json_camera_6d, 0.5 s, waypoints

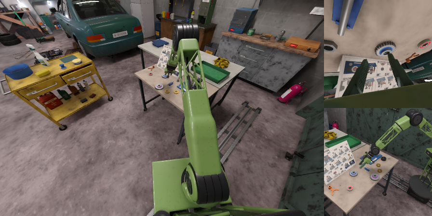R 75 -399 1283, -7 7 99, -100 -3 -7, 51. Base. Camera 793, 0 -65 -76
{"arm": {"position": [0.075, -0.399, 1.283], "rotation": [-0.023, 0.997, -0.073, -0.997, -0.028, -0.071], "gripper": 0.051}, "base": [0.000, 0.000, 0.000]}

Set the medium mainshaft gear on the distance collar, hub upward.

{"arm": {"position": [0.044, -0.426, 1.322], "rotation": [0.098, 0.992, -0.074, -0.993, 0.092, -0.077], "gripper": 0.051}, "base": [0.000, 0.000, 0.000]}
